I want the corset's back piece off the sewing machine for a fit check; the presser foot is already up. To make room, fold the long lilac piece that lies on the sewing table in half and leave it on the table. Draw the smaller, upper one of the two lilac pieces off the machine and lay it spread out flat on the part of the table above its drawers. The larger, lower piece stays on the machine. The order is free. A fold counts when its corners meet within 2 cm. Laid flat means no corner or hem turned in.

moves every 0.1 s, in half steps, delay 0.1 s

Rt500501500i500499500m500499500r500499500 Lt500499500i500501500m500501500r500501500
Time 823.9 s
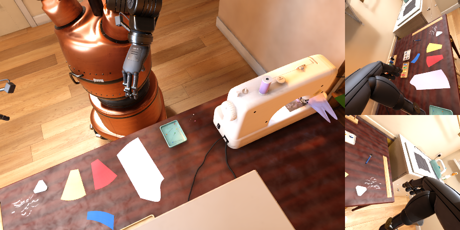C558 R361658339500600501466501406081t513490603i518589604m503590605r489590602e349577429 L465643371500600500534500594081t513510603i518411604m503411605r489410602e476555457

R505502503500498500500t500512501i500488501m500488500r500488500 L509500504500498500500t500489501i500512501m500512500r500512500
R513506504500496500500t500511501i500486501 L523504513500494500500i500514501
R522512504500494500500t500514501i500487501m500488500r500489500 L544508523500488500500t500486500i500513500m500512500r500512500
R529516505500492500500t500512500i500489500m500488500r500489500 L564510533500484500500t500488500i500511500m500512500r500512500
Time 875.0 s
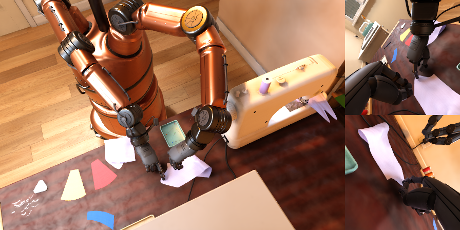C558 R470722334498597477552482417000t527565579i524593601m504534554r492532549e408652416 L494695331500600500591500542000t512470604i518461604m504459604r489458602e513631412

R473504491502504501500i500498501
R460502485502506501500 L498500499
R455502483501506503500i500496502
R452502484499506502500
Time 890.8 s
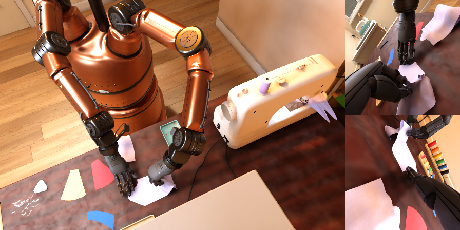C558 R440723330486599497548504413026t547587563i522621581m505630584r485621582e390646409 L476710322499600500591501542000t513468604i518456605m503456605r489462602e508642402

R470504492504506502500m498494507 L480506490
R476504495m498494507 L486504493
R484504497m498493507 L489502495
Rm499493507 L493502497
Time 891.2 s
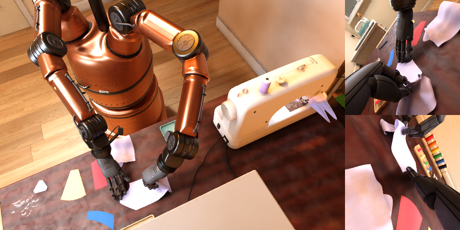C558 R435723328486599497546504411026t547587563i522621581m504630584r485621582e387645408 L472711320499600500591501542000t513468604i518456605m503456605r489462602e506643400

R495504502
hold
hold
R496488509m500494506
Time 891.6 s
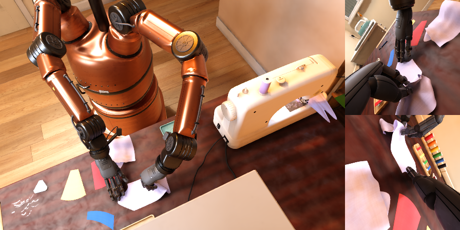C558 R434723327486599497546504411025t547587563i522621581m503629585r485621582e387646408 L471711319499600500591501542000t513468604i518456605m503456605r489462602e505643399

R495470515
R498462523m500497503
R502466537500500500500m501503497
R511476556m501505495e499430515
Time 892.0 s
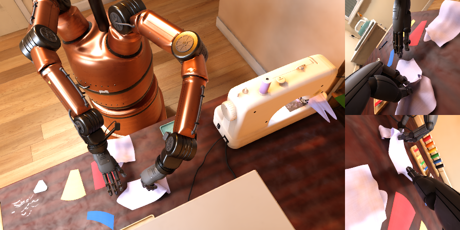C558 R433717331485599498546505411023t547587563i522621581m503623591r485621582e385638408 L471711319499600500591501542000t513468604i518456605m503456605r489462602e505643399

R519486571e511430523
R528502567499498497500e524448523
R537514553496496494500m500501499
R539520539497496492500
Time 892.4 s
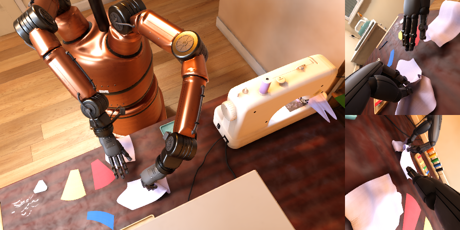C558 R438716345487599497546503412025t547587563i522621581m504628586r485621582e388624413 L471711319499600500591501542000t513468604i518456605m503456605r489462602e505643399

R534518527498496495500
R519512516499498497500
hold
hold
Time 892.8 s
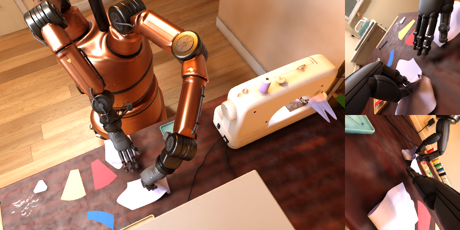C558 R443719350491599495548500412025t547587563i522621581m504629586r485621582e396622416 L471711319499600500591501542000t513468604i518456605m503456605r489462602e505643399

hold
R507496495495498491500e507498503
R513492491490498484500e498500499
R516492490490496480500e464510483
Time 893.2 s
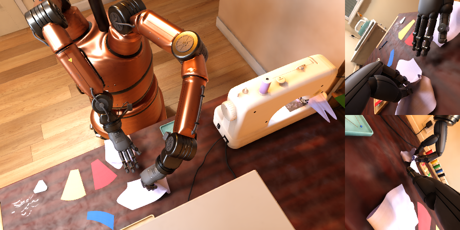C558 R445719349495600492549496413025t547587563i522621581m504629586r485621582e396622417 L471711319499600500591501542000t513468604i518456605m503456605r489462602e505643399

R518490486487496476500e426530464
R519488483486496473500e414546461
R520484481484496473500e421556466
R522484482484496473500e428560474
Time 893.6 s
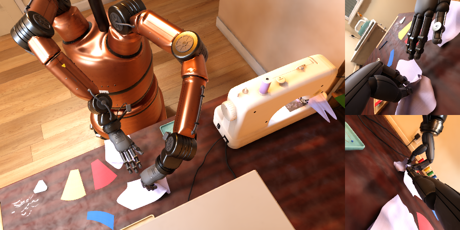C558 R450717346513598484549479416025t547587563i522621581m504629586r485621582e384628411 L471711319499600500591501542000t513468604i518456605m503456605r489462602e505643399

R521486484484496473500
R513490486488496479500
R505494494494498488500
R503498499497500496500
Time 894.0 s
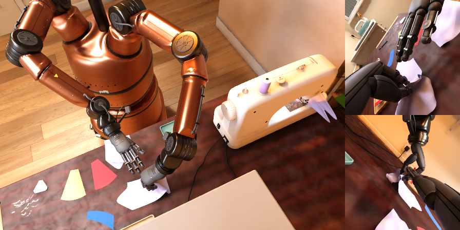C558 R454714342530592475547463419025t547587563i522621581m504629586r485621582e371640406 L471711319499600500591501542000t513468604i518456605m503456605r489462602e505643399

hold
hold
Ri501500500
Rt500497504i501495505m500486512r500496504
Rt497491510i501486513m500445521r502464519
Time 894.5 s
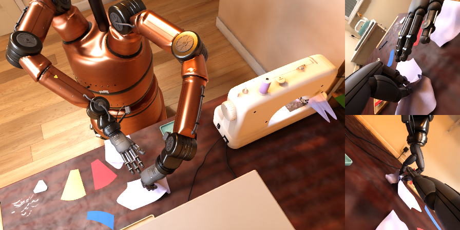C558 R454714342531592475546462420025t547587563i522621581m504629586r485621582e370642406 L471711319499600500591501542000t513468604i518456605m503456605r489462602e505643399

Rt492485514i501478517m500412495r505422506
Rt483482512i501479513m501423458r506417468
Rt484488507i501487507r505447452
Rt490493503i501495501m500491471
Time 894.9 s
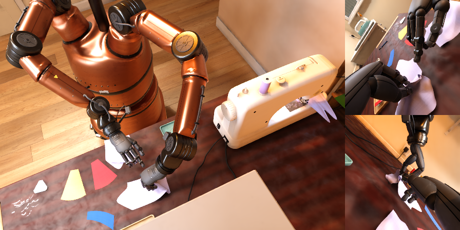C558 R454714342530592475546462420000t538574577i524598600m504542586r490546590e370642406 L471711319499600500591501542000t513468604i518456605m503456605r489462602e505643399

Rt497497500i501500499
Rt499498501m500500494r500500495
R500502500i500502498r500501496
R501512498t500499500i500503498e496518498
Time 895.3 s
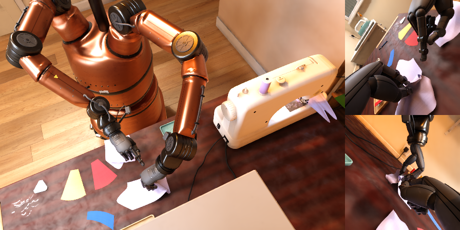C558 R454714342530592475546462420000t528567579i524590604m504533557r492531553e370642406 L471711319499600500591501542000t513468604i518456605m503456605r489462602e505643399

R503522495i500503498r500501498e497534496
R501524494t500499500e499532497
R501524494e501530498
R503524495
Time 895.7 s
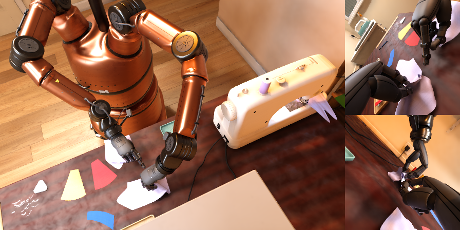C558 R455718341531592475546463420000t528566579i524589604m505533553r492532550e370647406 L471711319499600500591501542000t513468604i518456605m503456605r489462602e505643399

R502524496
R502520496
R502516496e500526500
hold
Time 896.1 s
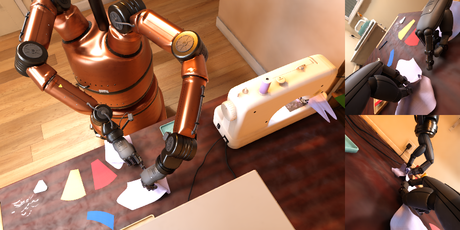C558 R455724341531592475547463420000t528565580i524589604m505533553r492532549e371652406 L471711319499600500591501542000t513468604i518456605m503456605r489462602e505643399

hold
Ri500503498
hold
R503500499
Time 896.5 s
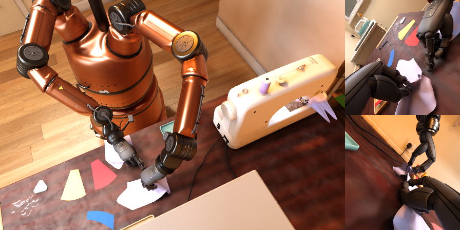C558 R456724340531592475546462420000t528565580i524590604m505533553r492532549e371655406 L471711319499600500591501542000t513468604i518456605m503456605r489462602e505643399

R509498495498504504500i501503498
R515496492497506505500i501503498
R515496487498504504500i501503498
R513498486499504502500
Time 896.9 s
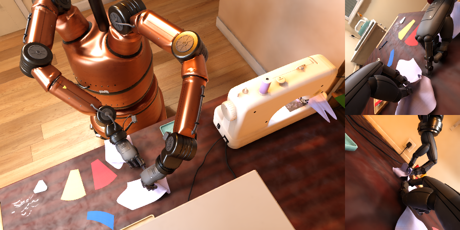C558 R458724339528592473545462419000t528565580i524589604m505533553r492532549e374654406 L471711319499600500591501542000t513468604i518456605m503456605r489462602e505643399

R511498486499504502500i500503498
R510498485i500503498
R511498486499502502500i500503498
R514500489
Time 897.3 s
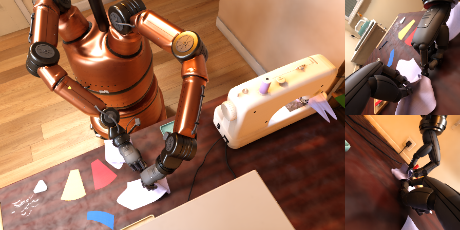C558 R460724335526592472544463418000t528565580i524589604m505533553r492532549e380654406 L471711319499600500591501542000t513468604i518456605m503456605r489462602e505643399

R516500499
R516498503
R517496506i501503498
R513498506i501503498
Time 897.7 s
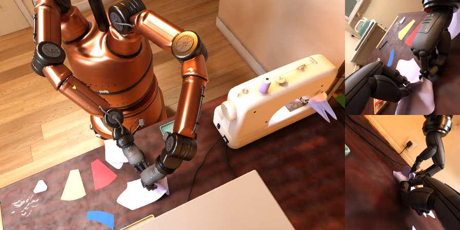C558 R464724335526592471544463418000t528565580i524589604m505533553r492532549e384655407 L471711319499600500591501542000t513468604i518456605m503456605r489462602e505643399

R507500503
Ri500503498
Ri500503498
Ri500503498
R502498501i500503498
R507498503i501503498
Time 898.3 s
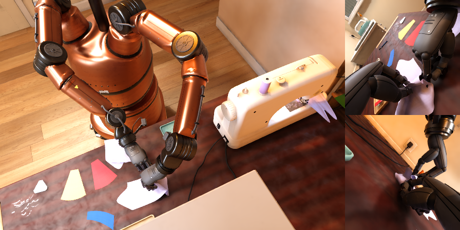C558 R465724335525592471544463418000t528565580i524589604m505533553r492532549e386655408 L471711319499600500591501542000t513468604i518456605m503456605r489462602e505643399

R513498506i501503498
R514500507i501503498
R514500509i500504498
R514498509
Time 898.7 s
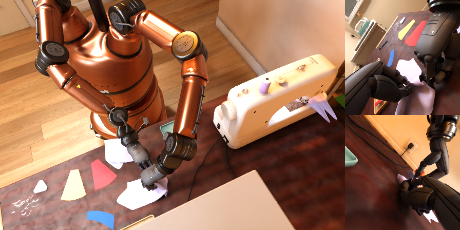C558 R467724336525592471544463418000t528565580i524589604m505533553r492532549e387655408 L471711319499600500591501542000t513468604i518456605m503456605r489462602e505643399

R513498511i500504498
R513498511
R512498512i501503498
R510498511i501503498
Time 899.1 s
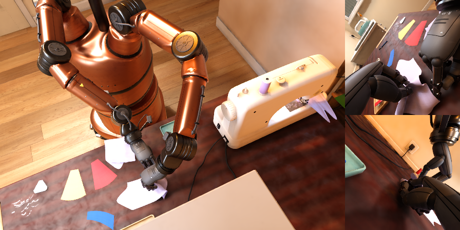C558 R470724338525592471544463418000t528565580i524589604m505533553r492532549e389655408 L471711319499600500591501542000t513468604i518456605m503456605r489462602e505643399

R509498509
Ri500503498
R501500503i500503498
Ri500503498
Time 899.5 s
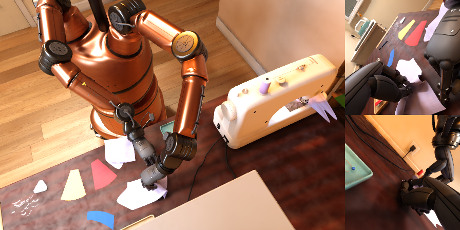C558 R472724340525592471544463418000t528565580i524589604m505533553r492532549e390655409 L471711319499600500591501542000t513468604i518456605m503456605r489462602e505643399

Ri500503498
R499496502i501503498
R498490508i501503498
R498484513i501503498
R497484516i500504498e495474497 Le500500500
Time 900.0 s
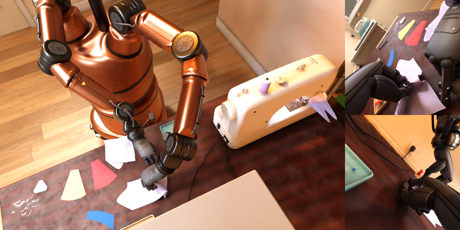C558 R472723341525592471544463418000t528565580i524589604m505533553r492532549e389654408 L471711319499600500591501542000t513468604i518456605m503456605r489462602e505643399

R492480521501502503500e492466498
R487474527502502505500
R476470526503502508500
R462472515502504510500i501503498
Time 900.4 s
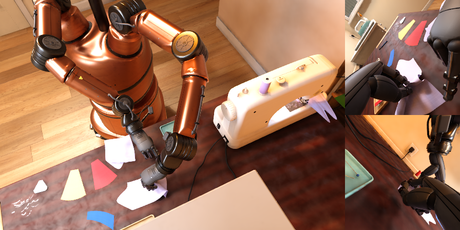C558 R470718345523593472544464418000t528565580i524589604m505533553r492532549e387647408 L471711319499600500591501542000t513468604i518456605m503456605r489462602e505643399

R448474497504504511500i501503498
R434476481505506513500i501503498
R424478470504508515500i500503498
R422480460504510515500i500503498
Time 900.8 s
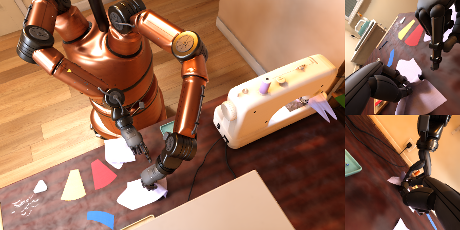C558 R459713345515595473543469415000t528565580i524589604m505533553r492532549e380637408 L471711319499600500591501542000t513468604i518456605m503456605r489462602e505643399

R427488454506508516500i500503498
R439498446505506513500i500503498
R453508442504506511500i501503498
R463516438504506511500i501503498
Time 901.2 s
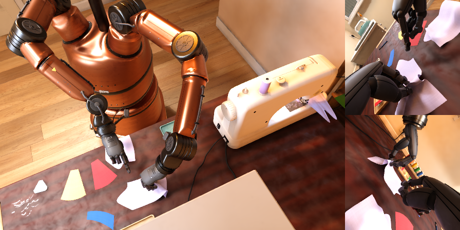C558 R442710335502597475541477412000t528565580i524589604m505533553r492532549e377632408 L471711319499600500591501542000t513468604i518456605m503456605r489462602e505643399

R470518439505506509500i501504498
R476516448504504506500
R484512464502502505500
R493506483i500503498
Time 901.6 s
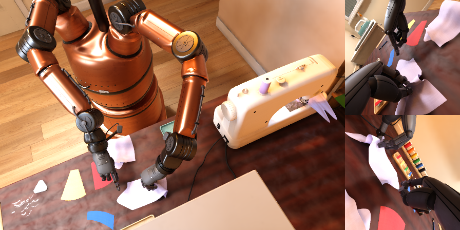C558 R435714322495598479539482410000t528565580i524589604m505533553r492532549e382640408 L471711319499600500591501542000t513468604i518456605m503456605r489462602e505643399

Ri500503498
R498498499i500503498
Ri500503498
Ri500503498
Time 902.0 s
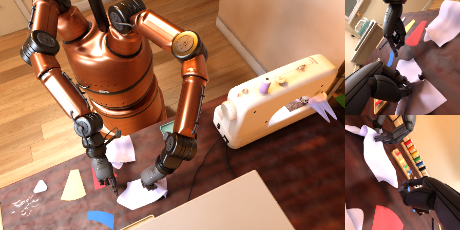C558 R434715320494598479539483409000t528565580i524589604m505533553r492532549e383643407 L471711319499600500591501542000t513468604i518456605m503456605r489462602e505643399

R502502501i501503498
R504514497i501503498
R505522494i501503498
R505524494i500504498
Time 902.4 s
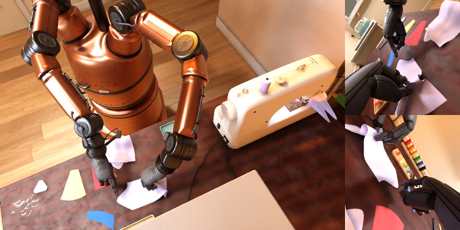C558 R435716319494598479539483409000t528565580i524589604m505533553r492532549e383644407 L471711319499600500591501542000t513468604i518456605m503456605r489462602e505643399

R502520496
R501518498
R501514498
Ri501503498
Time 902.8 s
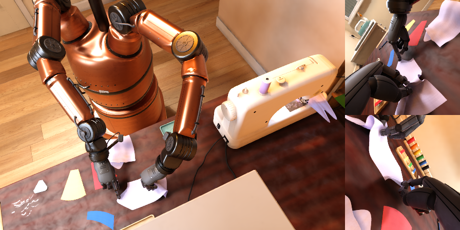C558 R435721318494598479539483410000t528565580i524589604m505533553r492532549e386649408 L471711319499600500591501542000t513468604i518456605m503456605r489462602e505643399

Ri501503498
Ri501503497
hold
Ri501502497 L500500500
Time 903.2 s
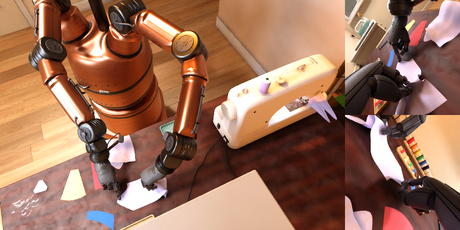C558 R436721318494597478539482410000t528565580i524592603m505533553r492532549e386650408 L471711319499600500591501542000t513468604i518456605m503456605r489462602e505643399

R496502500i501500498 L500506500
R492500498 L500512500
R490500497i500498500 L498516499
R490498497i500497501 L498518499
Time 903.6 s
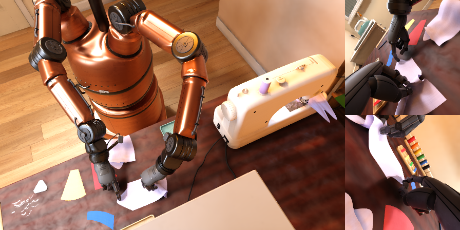C558 R435722318494598479539483410000t528565580i525593600m505533553r492532549e385650407 L471713319499600500591501542000t513468604i518456605m503456605r489462602e505644399

R492498498 L497518501
R494500499i500498502 L497516501
R494500499i499497502 L498512499
R494500499 L498508499
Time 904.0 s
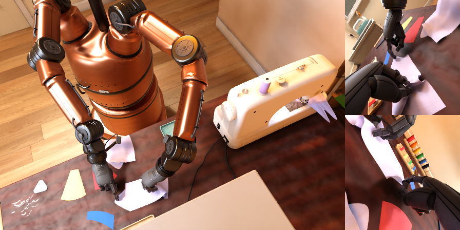C558 R433722317494598479539482410000t528565580i525592601m505533553r492532549e384650407 L470717319499600500591501542000t513468604i518456605m503456605r489462602e505647399

Ri499499501 L498506499
Ri499499501 L500504500
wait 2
Ri500499501 Lt500501500i500499500m500499501r500498500
R497502501500502500500 Lt500508500i500491501m500491501r499489502
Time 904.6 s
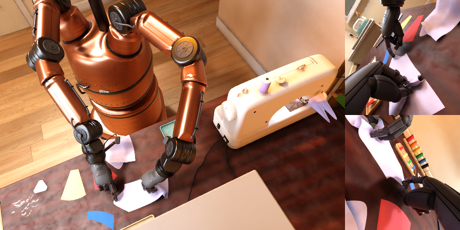C558 R432722317494597478539482410000t528565580i524592602m505533553r492532549e384650407 L470718319499600499591501542000t513468605i518456605m503456605r489462602e505647398

Lt500517500i500481501m500480501r499476502
R497500501 Lt500521500i500478500m500478500r500474500
R496500498 Lt500519499i500479499m500482499r500480498
R495500497i499497501 Lt500514499i500484498r501490498
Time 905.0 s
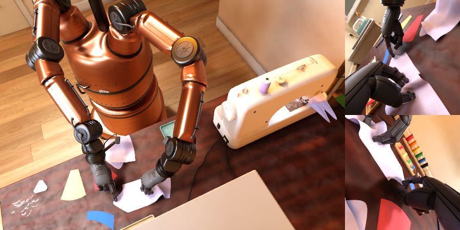C558 R432722317494597478538482409000t528565580i524593602m505533553r492532549e384649407 L470718319499600500591501542028t513481605i518441606m503440606r488442604e505648398

R496500500 L502502501t500510499i500493499m500496500r501495499
R496500500 Li500501500
R496502500i500498501
R496502500 Lt500492501i500505501m500502500r500504500
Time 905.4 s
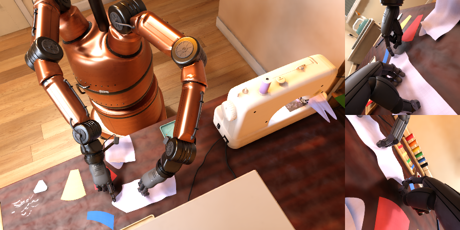C558 R431721317494597478538482409000t528565580i524592602m505533553r492532549e383649407 L471718319499600500591501542053t513495604i518428605m503431605r489431602e505648398

R496500500502502501500 Lt501477499i500510500m500505499
R495500497 Lt502465494i500516498m500509498
R496502498 Lt503469492i500516497m500510498r500504500
R496502500i500498500 Lt501485495m500509499r500508500
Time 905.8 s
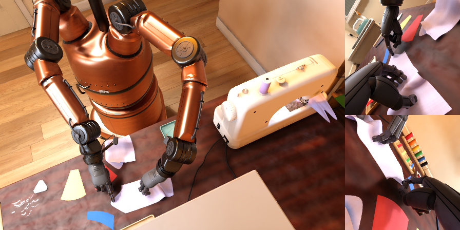C558 R430721316494598479537482409000t528565580i524592602m505533553r492532549e383650407 L471718319499600500591501542028t513477603i518439605m503435604r489435602e505648398

R496502500 Lt500500501i500504500m500507500r500510500
R494502499 Lt499508504i500499501m500504501r500509500
Lt499509504r500506500
R496500500i499497501 Lt499507503i500499501m500501501r500505500
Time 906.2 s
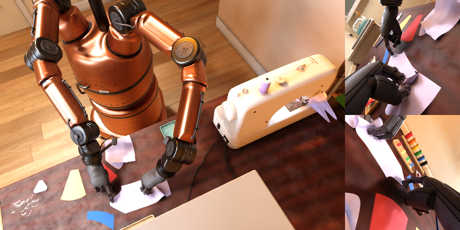C558 R429722316494598479537482409000t528565580i525593602m505533553r492532549e382650407 L471718319499600500591501542006t514465600i518448603m503445604r489444602e505648398

R494500499499502502500 L502500501t499505502i500498501
Lt499504501
Lr500502500
R498502499 Lt500503501r500501500
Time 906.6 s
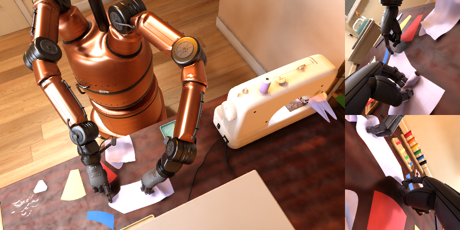C558 R428721316493597478537482409000t528565580i524592602m505533553r492532549e382649407 L471718319499600500591501542014t513472603i518446604m503445605r489449602e505648398

Ri499498501
Li500499501
Lt500503501
hold
Ri499499501 L502502501499500502500t500506501i500496501m500496501r500495500
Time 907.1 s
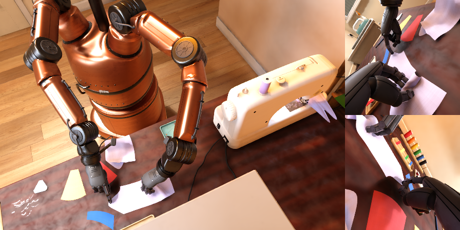C558 R428722316493597478537482409000t528565580i524592602m505533553r492532549e382649407 L471718319499600500591501542016t513474604i518445605m503446605r489450602e505648398

L504502502497500505500t500512501i500489501m500489501r500490501
R499502502 L505502503497500507500t500516501i500486500m500485501r500481500
Ri500499500 L505502503497500505500t500516500i500489499m500488500
Ri500499500 L505502503497500505500t500514499i500494499r500489499
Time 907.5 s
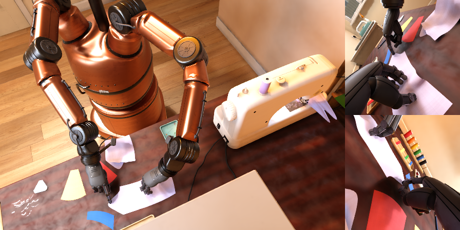C558 R428722316493597478537482409000t528565580i523593602m505533553r492532549e382649407 L471718319495600498590505542037t513483605i518434606m503434606r489436603e506649400

Ri500498500 L505502503497500507500t500512499
L505502503
Lt500507500
Ri500497501 L504502502499500502500t500505500
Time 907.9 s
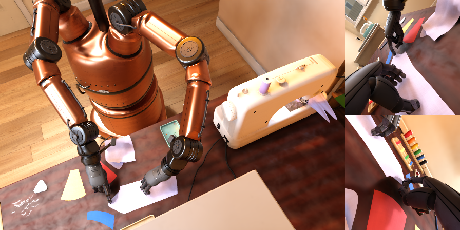C558 R428722316493597478537482409000t528565580i524593601m505533553r492532549e382649407 L472717320492600496590509542051t513494604i518430605m503430605r489429602e508650401

Lt500503500
Ri500497501 L505502503
Lt500502501
L504502500t500501501
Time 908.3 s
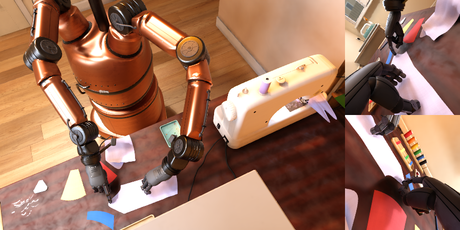C558 R428722316493597478537482409000t528565580i524593601m505533553r492532549e382649407 L473717320492600496590509542051t512494604i518430605m503430605r489429602e508650401

Ri500497502 L506502501
R500502500 L505504503
L505504503t500502500
Ri500498501
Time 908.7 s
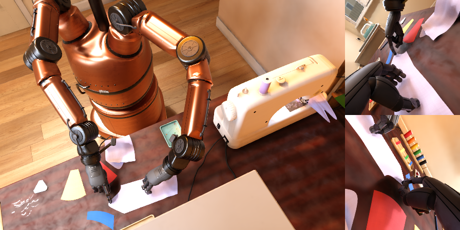C558 R428721316493597478537482409000t528565580i524592602m505533553r492532549e382649407 L473717320492600496590509542049t513492605i518430605m503430605r489429602e508650402

Lt500503500
Ri500499500
hold
R499500502 L502500501t500502500r500504500
R499482502 L502484501t500491499i500506500m500503499r500507500
R499462502i499498501 L500464500t500498500i500502500m500503500r500502500
